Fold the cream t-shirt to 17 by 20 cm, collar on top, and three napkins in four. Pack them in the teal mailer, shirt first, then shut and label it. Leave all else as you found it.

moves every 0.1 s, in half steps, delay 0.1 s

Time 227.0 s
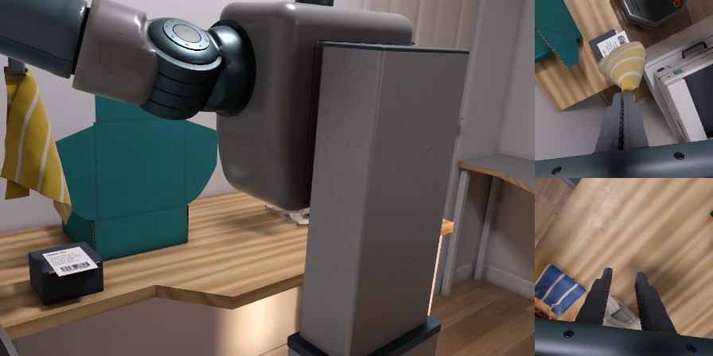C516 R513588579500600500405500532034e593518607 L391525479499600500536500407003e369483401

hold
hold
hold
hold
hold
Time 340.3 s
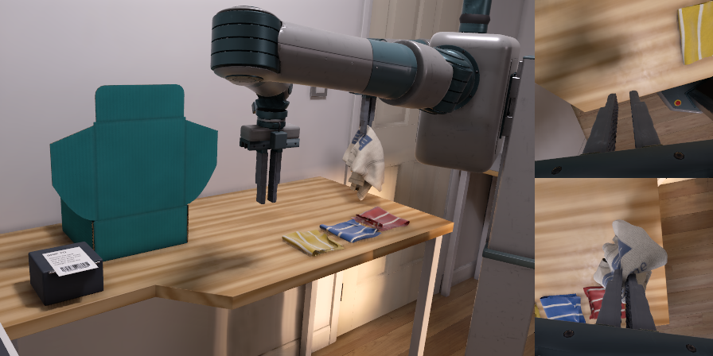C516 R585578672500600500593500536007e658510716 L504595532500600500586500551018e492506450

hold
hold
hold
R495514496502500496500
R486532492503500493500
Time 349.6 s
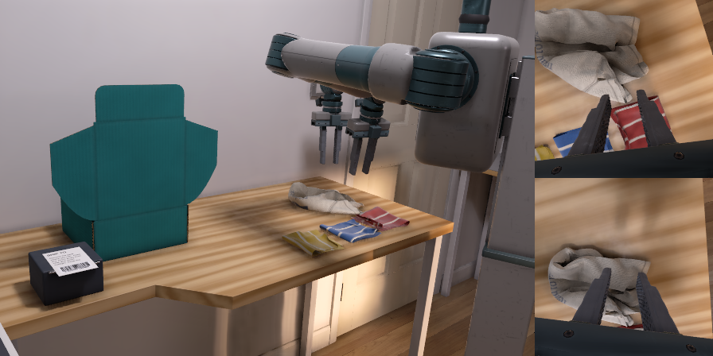C516 R559608681502600492597500525037e635523717 L578605643494599516590499544038e514515588

R542580484511520509500 L520518496515470505500
R542582484509516509500 L518514495514474504500e524510520
R539582487508512506500e519538497 L515510496509480504500
R531570490 L509504495505488502500
R523558493
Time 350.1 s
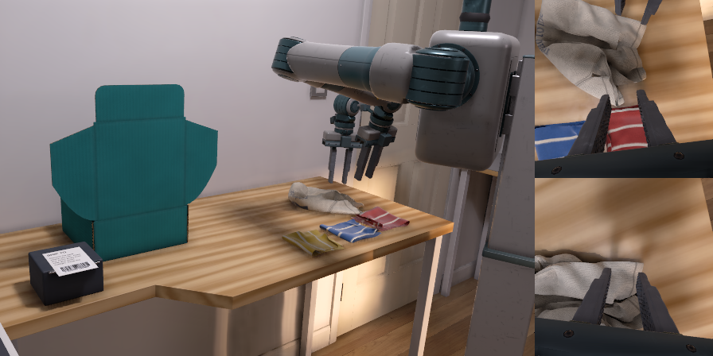C516 R568625678497600498599503514037e640528717 L581608643487596523580497560038e518517591

R513546495
R506542496 L501498498
R503536497
R502528496
hold
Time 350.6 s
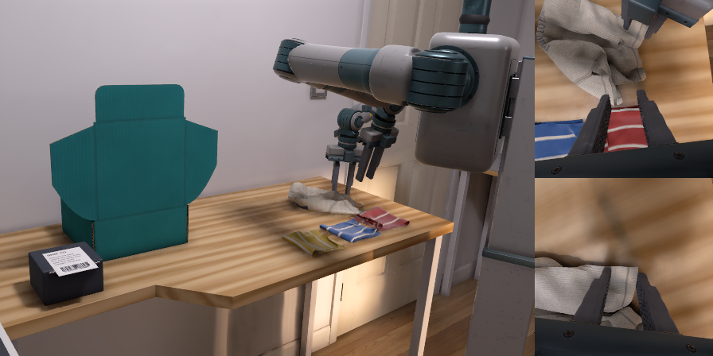C516 R570636677497600500599503512037e640534716 L582609643486596523578496562038e519518592

hold
hold
hold
hold
R501508498500500500496
R499508497500500500491
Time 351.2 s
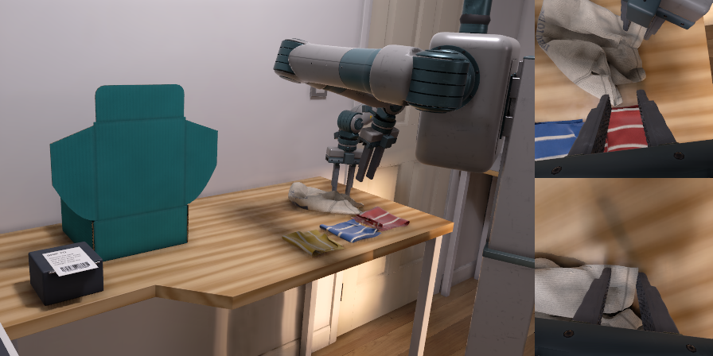C516 R570637677496600500599504512037e640535716 L582609643486596523578496562038e519518592

R497508497
R497508497500500500497
R496508498
R496508498500500500497
hold
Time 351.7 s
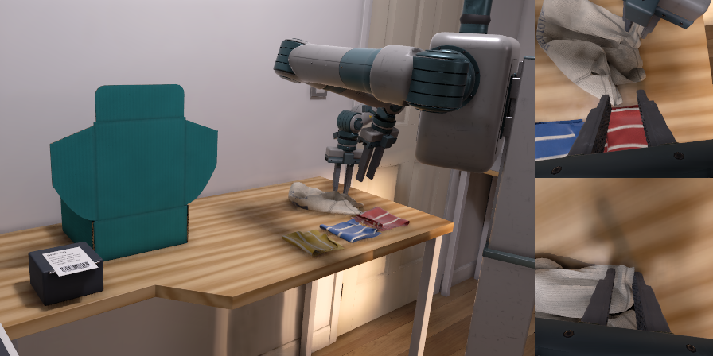C516 R570637677496600499599504512026e639535716 L582609643486596523578496562038e519518592

R496508498500500500496
R495508498
R497508497502500501496
R496508498
R497508497503500499496
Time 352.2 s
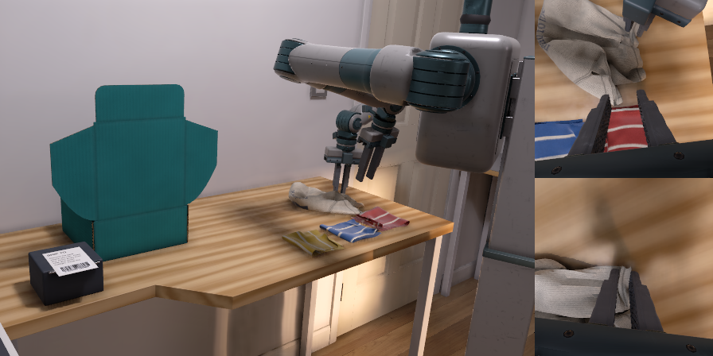C516 R569637677496600499599504512016e639535716 L582609643486596523578496562038e519518592

hold
R497508497501500498497
R496508498
R496508498500500500495
R495508498500500500495
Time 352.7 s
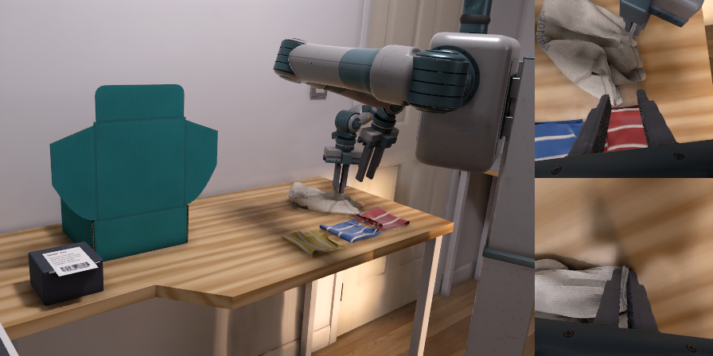C516 R568637677496600499599504512009e638535716 L582609643486596523578496562038e519518592

hold
hold
hold
R499508497500500500490
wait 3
R499508497 L499498497
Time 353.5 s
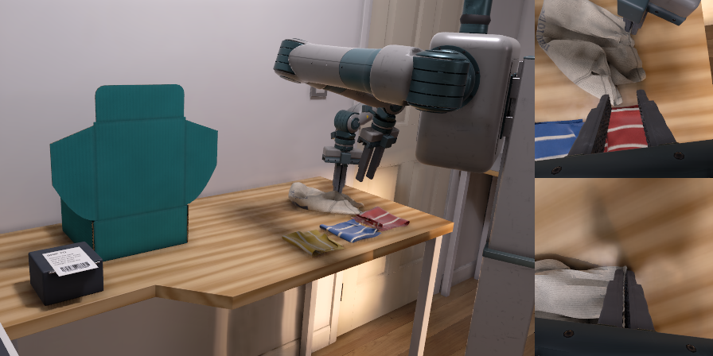C516 R567637677496600499599504512004e637535716 L582609643486596523578496562038e519518592

R495508496 L497500497 B500500498
R490508493503498499500 L492500494500498500500 B500500496
R484508491 L488500492500496500500e492492494 B500499493
R477508488501496498500 L483498490500494500500e488494492 B499499490
R470510484500494500500 L477498488500494500500e486494487 B499499486
R467508481500492500500e454510495 L474498484500492500500 B499499484
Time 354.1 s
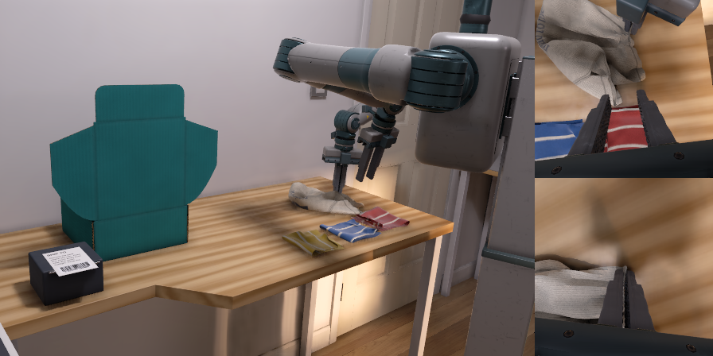C516 R567637677496600499599504512004e638536716 L582609643486596523578496562038e519517593

R461508478502490501500e448512494 L468500479500490500500 B499498482
R458508477501490498500 L463498479500490500500 B499498480
R452508474501490498500 L461498478500490500500 B499498479
R451508472501488498500 L460498478500488500500 B499499478
R448508470501488498500 L458498477500488500500 B499498477
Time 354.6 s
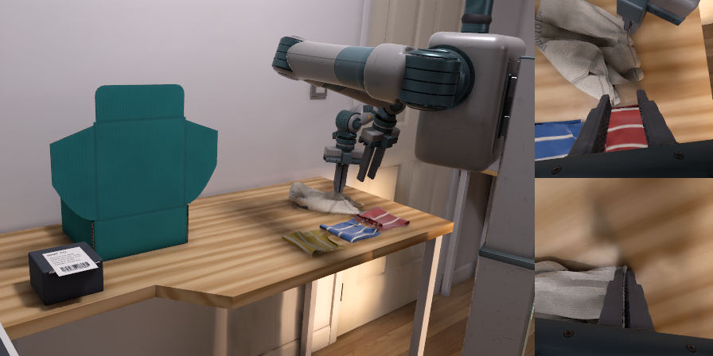C516 R568637678495600499599505511004e640536715 L583609643486596524579496562038e518517597

R446508469501488498500 L456498476500488500500 B499498477
R448508470501488498500 L456500476499488502500 B498498478
R449508471501488498500 L458500477499488502500 B498499478
R451508472501488498500e432508490 L460498476500488500500 B499499479
R455508473501490498500e437508489 L463498479500490500500 B500499481
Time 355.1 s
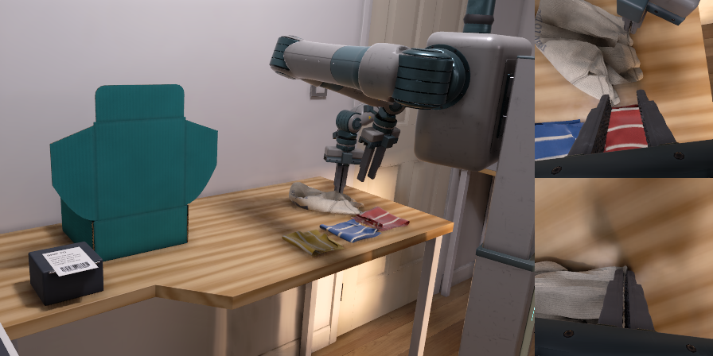C516 R569637678495600499599505511004e643538713 L583609643486596524579496562038e517516602

R459508475501490498500e441508489 L464498482500492500500 B499498483
R461508478501492498500e449508491 L470500484500492500500 B499498485
R469508482501492498500e456510491 L475500487500492500500 B499499488
R476508485e466508493 L482500487 B500500491
R482508487501496498500e474506495 L484498491500496500500 B500500494
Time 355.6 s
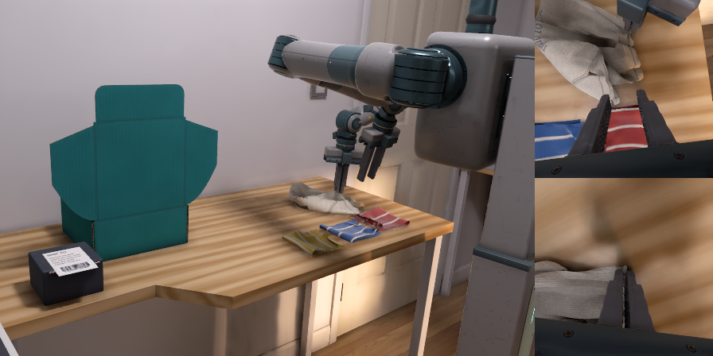C516 R569637678495600499599505511004e643539711 L583609643486596524579496562038e516516606

L488498492
hold
hold
hold
R501498498 L500500500
R500496500495496496500 L501512507496496498500
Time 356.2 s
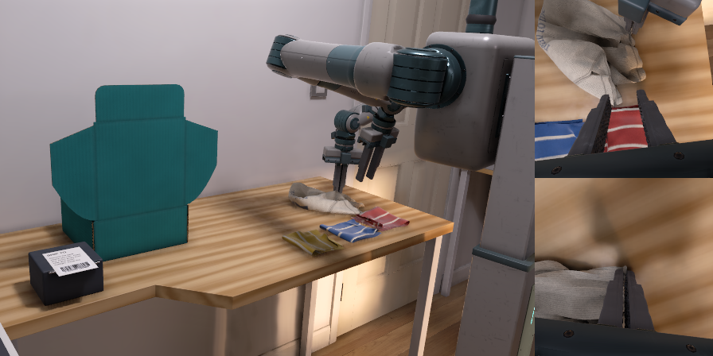C516 R568637677496600500599504512004e642539710 L582609643486596523578496562038e515516606

R498492499491494491500 L503524517491494496500
R497490503484490486500 L506540527486490492500
R493488506481486485500 L506550536484490491500
R493490510476484485500 L503552537481490489500
R492492512474482489500 L502548536479492488500
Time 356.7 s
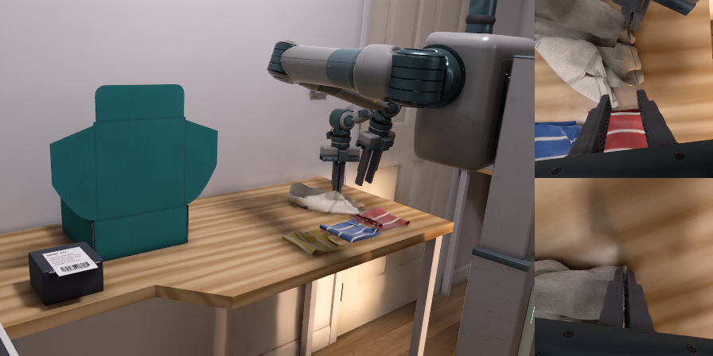C516 R567636678502600492599499517004e640538710 L583614647488598516575498566038e516521607

R493492516472480490500 L498548534479492488500
R492494518473480492500 L497546536479492488500
R493494516476484494500 L497540531483494490500
R493494515482488496500 L498532525486496492500
R497496507488492497500 L498518514
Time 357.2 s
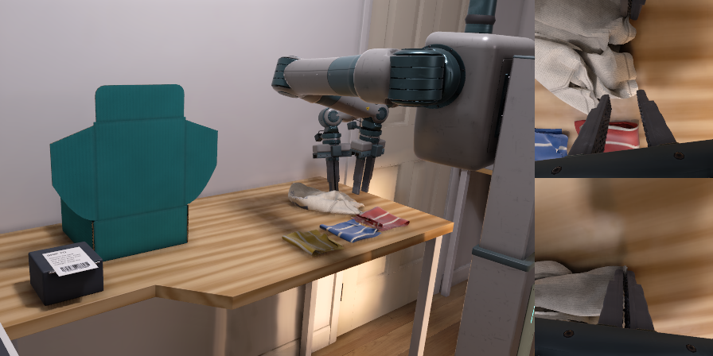C516 R566635682512596475595496530004e636539709 L582624655495600500571503570038e519530609

hold
hold
hold
hold
L503518499499502502500
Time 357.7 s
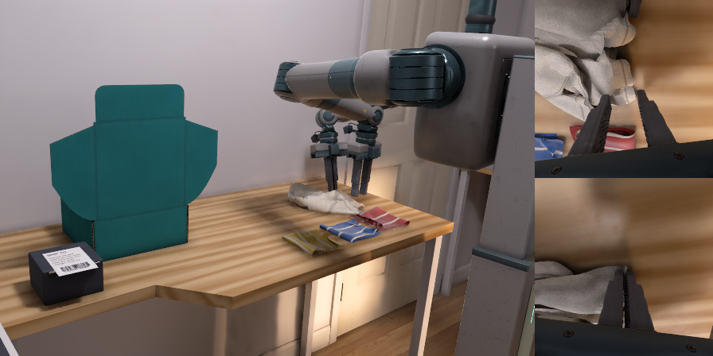C516 R565635683514594470594497533004e635540709 L582627657498600497571504571038e520533609

L504538500
L504550500
L503550499
L501540498
L499530497
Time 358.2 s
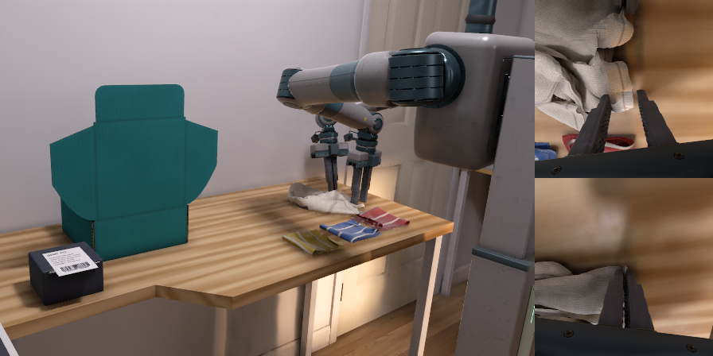C516 R565635683514594470594497533004e635540709 L583635657497600496571505570038e523537610

L499518497
hold
hold
L501506498500502500500
hold
hold
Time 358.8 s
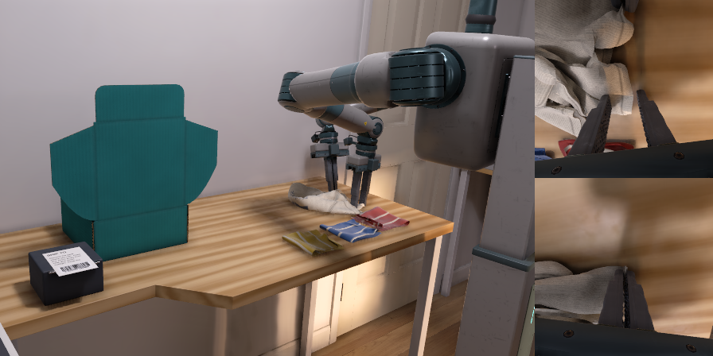C516 R565635683514594470594497533004e635540709 L583637657496600496572505570038e524540610

hold
L500506496500500500496
hold
L498506495500500500495
hold
L496506494501500498497
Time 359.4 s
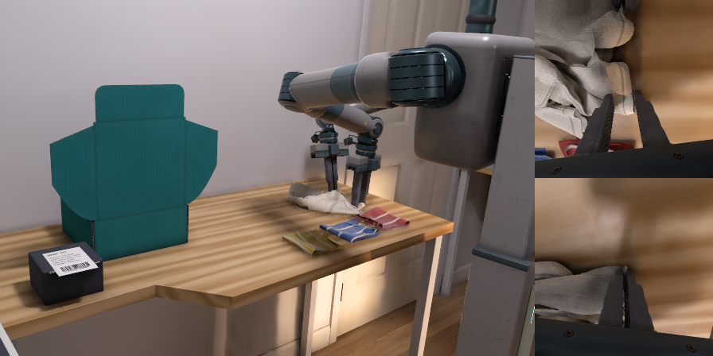C516 R565635683514594470594497533004e635540709 L583637657496600496572506570030e524540610

L497506492
L497506492501500498496
L495506491
L497506492502500501496
L495506491
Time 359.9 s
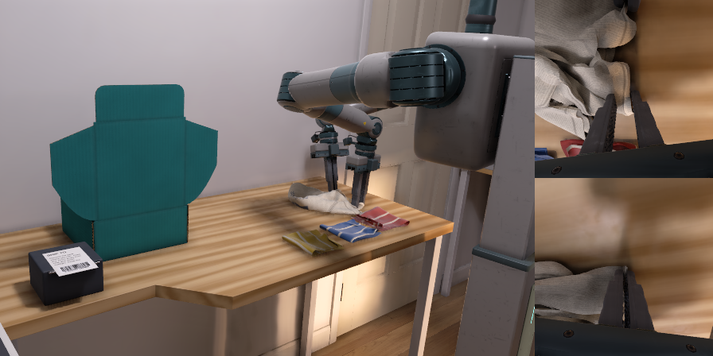C516 R565635683514594470594497533004e635540709 L582637657497600496572505570023e523540609

L496506494500500500497
L494506493
L496506494501500498496
L495506491
L496506494501500498497
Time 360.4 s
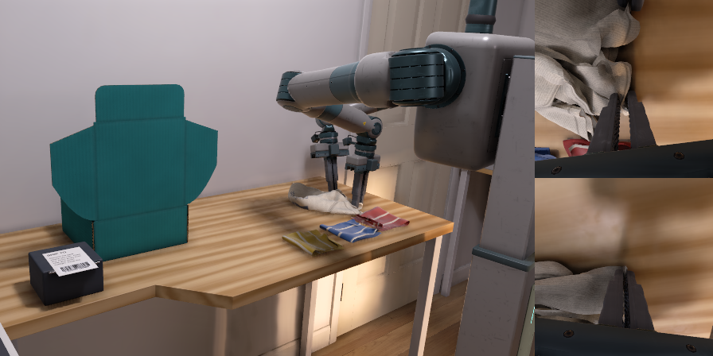C516 R565635683514594470594497533004e635540709 L581637656496600496572506570012e522539609

L494506493e496498498
L496506494500500500495e500500500
L495506491
hold
hold
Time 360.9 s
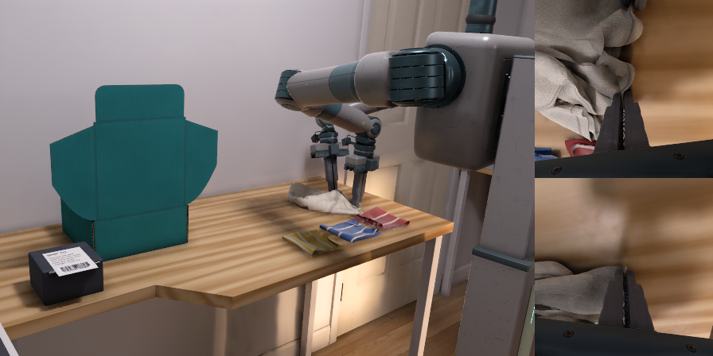C516 R565635683514594470594497533004e635540709 L581637656496600496572505569004e522538609

L497506492
hold
hold
hold
R496486498504496500500 L496488494504504500500
R492472499508494501500 L495466491509510500500
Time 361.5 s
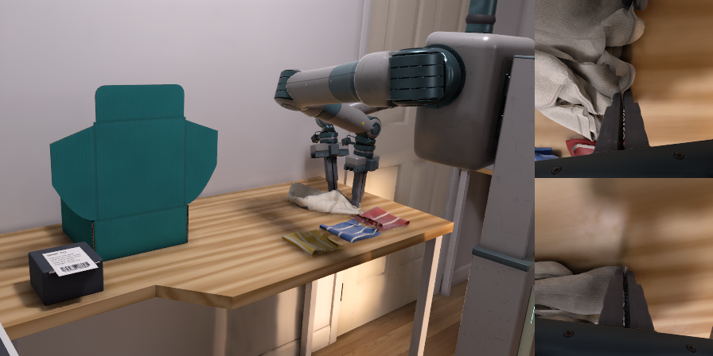C516 R565635683514594470594497533004e635540709 L581637655496600497572505569004e521538608

R485452495512492503500 L491440490513514499500
R480436491511490505500 L486420487515514500500
R473426488510488507500 L481410485513514501500
R467420485510484507500 L476410480510514502500
R461418485509484509500e472454499 L470412478505514502500
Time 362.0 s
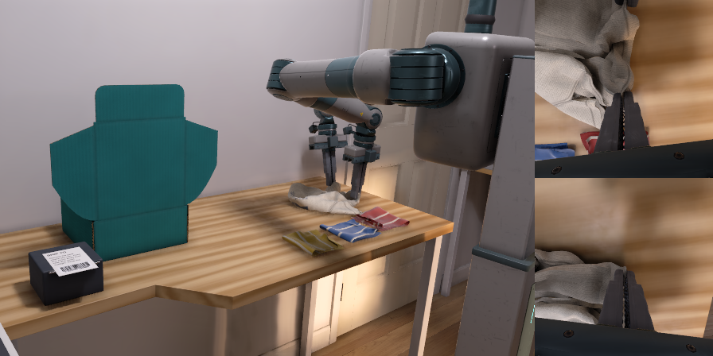C516 R562626682513596477592497538004e634534709 L578626654496600505577500564003e515530606

R457418483508482508500e467450496 L467416476503512503500
R455418482506484507500 L463418475503512503500
R453420479506484505500 L460422471503510503500e466432469
R449420477506486505500 L459424469503510503500e462438463
R448424475506488505500 L455426469503508503500e460440458
